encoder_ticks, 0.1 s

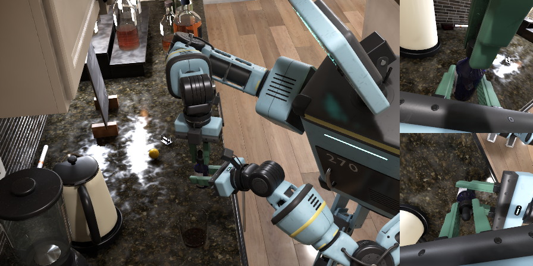R joints -20 117 69 119 -65 98 -153, 393 -309 198, 1 -2 -100, -45 89 -2, 22. L joints 76 -14 -62 94 -140 51 7, 394 -318 138, 18 -94 -31, -98 -19 0, 35. Torso joints 421. Camera 1148 447 1039, -58 -57 -58, -67 74 -7
1817,3378,2828,3407,1310,3158,311,22,2918,1884,1337,3117,453,2626,2127,35,421

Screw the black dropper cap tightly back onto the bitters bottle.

1816,3379,2827,3408,1310,3157,312,13,2919,1884,1338,3117,453,2627,2127,30,421
